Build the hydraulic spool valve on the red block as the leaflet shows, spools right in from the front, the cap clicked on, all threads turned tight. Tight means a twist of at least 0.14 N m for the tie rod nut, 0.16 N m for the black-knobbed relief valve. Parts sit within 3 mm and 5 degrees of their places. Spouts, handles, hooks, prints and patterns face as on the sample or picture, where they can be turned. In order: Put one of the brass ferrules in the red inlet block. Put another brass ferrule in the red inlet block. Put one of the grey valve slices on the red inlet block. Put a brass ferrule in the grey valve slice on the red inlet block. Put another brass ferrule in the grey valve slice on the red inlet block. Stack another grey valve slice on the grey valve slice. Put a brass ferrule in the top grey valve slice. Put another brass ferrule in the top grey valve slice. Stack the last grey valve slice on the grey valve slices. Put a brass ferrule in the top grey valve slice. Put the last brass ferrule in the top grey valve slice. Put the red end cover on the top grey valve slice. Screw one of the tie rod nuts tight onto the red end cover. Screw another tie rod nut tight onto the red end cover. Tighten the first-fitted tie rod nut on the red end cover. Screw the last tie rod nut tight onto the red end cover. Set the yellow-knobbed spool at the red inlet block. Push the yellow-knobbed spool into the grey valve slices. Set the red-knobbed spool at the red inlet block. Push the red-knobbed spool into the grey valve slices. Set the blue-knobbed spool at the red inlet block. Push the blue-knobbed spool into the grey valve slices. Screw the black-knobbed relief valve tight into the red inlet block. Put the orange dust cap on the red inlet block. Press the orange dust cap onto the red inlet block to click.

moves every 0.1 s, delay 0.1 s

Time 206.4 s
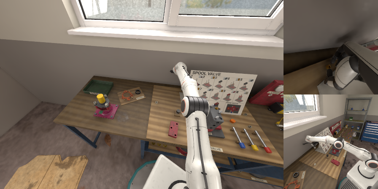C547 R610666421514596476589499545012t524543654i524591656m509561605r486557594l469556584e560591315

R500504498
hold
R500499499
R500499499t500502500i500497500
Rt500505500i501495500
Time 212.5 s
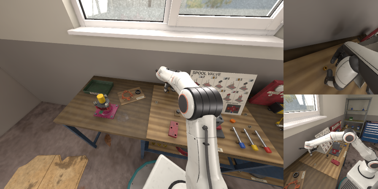C547 R565660413499600507593499536012t524543654i525591657m509561605r486557594l469555585e543560297

R502495494513502505500
R502498495511501504500
R501504496507501503500
R500508497
R500507499500500500500
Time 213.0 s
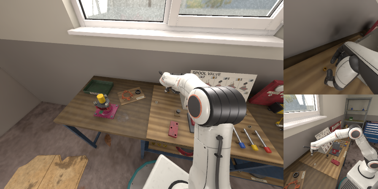C547 R566660412492596526594499533012t524543654i525591657m509561605r486557594l469555585e545551288

hold
hold
hold
R499502503
R497506508
R497510509
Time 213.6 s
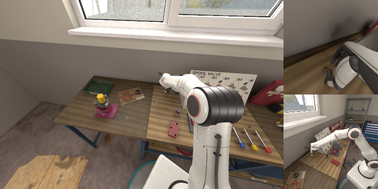C547 R565662412492596526594499534012t524543654i525591657m509561605r486557594l469555585e545552289

R498510506
R499510502501500500500
R499508500
R500505499
hold
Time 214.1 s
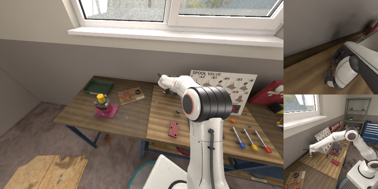C547 R564668415492596526594499534012t524543654i525591657m509561605r486557594l469555585e545556293

hold
Rt500503501i500497500
Rt500505501i500495500
Rt500504500i500495500
Rt500503500i500495500
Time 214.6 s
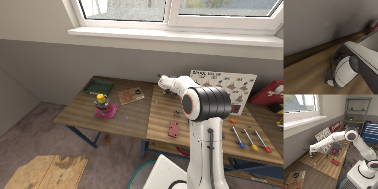C547 R564668416492596526594499534007t524546655i525588657m509561605r486557594l469555585e545556294

Rt500502500i500495500
Rt500502500i501494500
Rt500503500i501494500
Rt500500499i500499499
Rt501505497i501495496m500501498r500501498l501500498
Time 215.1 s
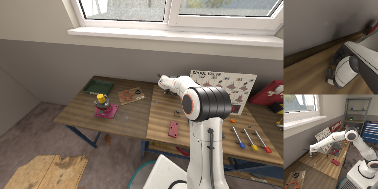C547 R564668416492596526594499534002t524548655i526582658m509561605r486557594l469555585e545556294

Rt502510495i502491494m500500495r500500496l501501496
Rt502513494i502488493r500500496
Ri502489494m500500495r500500496l501501496
Ri502488494m500500495r500500496l501501496
Rr500501496
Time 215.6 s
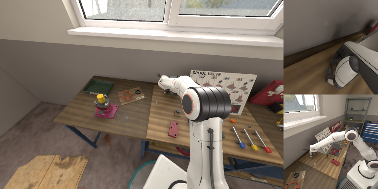C547 R564668416492596526594499534000t525550654i526581656m509562599r486557588l470557580e545556294

Rm500500496r500501496l500501497
R500497499t501512495m500500496r500501496l500501497
R500491498
R499482498m500501496r499501496l500501497
R497471497500499500500
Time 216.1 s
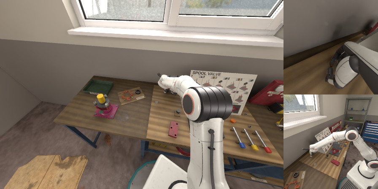C547 R564666415492596527594499534000t524550654i526581656m509562593r486558583l470558575e545556293

R495463496500498500500
R492455494500497500500t502512495m500501498r500502499l500501499
R490449492500497500500
R490447491500497500500
R492448489499497500500
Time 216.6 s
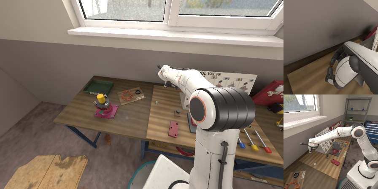C547 R560644413491596527593498537001t524550654i526581656m509564589r486560580l469560573e544548284

R497453485499497500500
R502458479500496500500
R509464472500496500500
R514470465499497501500
R520476460499497501500
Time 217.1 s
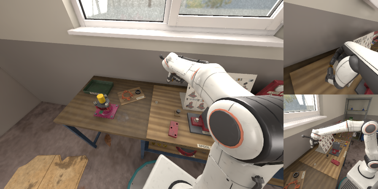C547 R561621402490596526590498543001t524550654i526581656m509564589r486560580l469560573e545539268

R524479456500497500500
R526481454500497500500
R526481454499497500500
R527481453499497500500
R526481453499497500500
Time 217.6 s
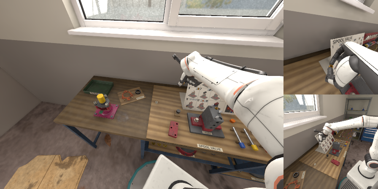C547 R574610379488596526587498549001t524550654i526581656m509564589r486560580l469560573e548532243

R527481454499497500500
R527483455498497500500
R527488456498497500500
R528494457499497500500
R530502459499497500500
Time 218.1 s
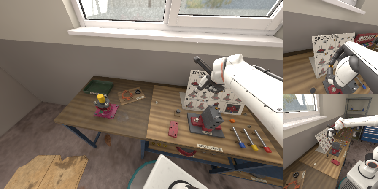C547 R588602355486596525584499554001t524550654i526581656m509564589r486560580l469560573e544532220

R531508460499497500500
R532515461499497499500
R533520461499497499500
R533524462499498500500
R533524463499498500500
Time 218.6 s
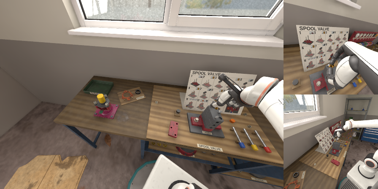C546 R605610334484596524580499559001t524550654i526581656m509564589r486560580l469560573e534535211

R533524463499497499500
R531523465499497499500
R522521475499498499500
R511516488499498499500
R500511500
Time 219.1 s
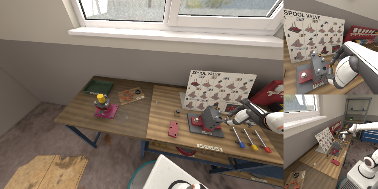C546 R619622318483596523578499563001t524550654i526581656m509564589r486560580l469560573e528535218

R494506508
R493503507
hold
hold
hold
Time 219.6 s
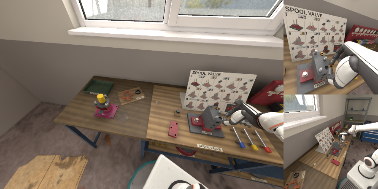C546 R618624320484596522577499564001t524550654i526581656m509564589r486560580l469560573e530534218

hold
hold
R500500501
hold
hold
R501500500
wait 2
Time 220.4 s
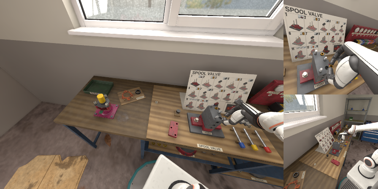C546 R618624320484596522577499564001t524550654i526581656m509564589r486560580l469560573e530534218

R498503502
R496505504
R495506505
R496505505
R498504503
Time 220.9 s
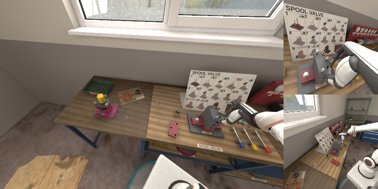C546 R617626322483596522577499564001t524550654i526581656m509564589r486560580l469560573e531534218

R500503501
hold
R500500499
hold
hold
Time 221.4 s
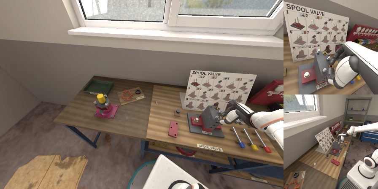C546 R616628322484596522577499564001t524550654i526581656m509564589r486560580l469560573e532534218

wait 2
R500500499
R500501499
R500502499
R500503499
R499504500
R499504500
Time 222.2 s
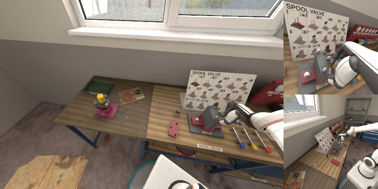C546 R616629322484596522577498563001t525550654i526581656m509564589r486560580l469560573e532534219

R499504500
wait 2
R499502500t501506498i501494498
R500500499t500500501i500499500
R500499499t500499500i500501500
R500498500t500498500i500502500
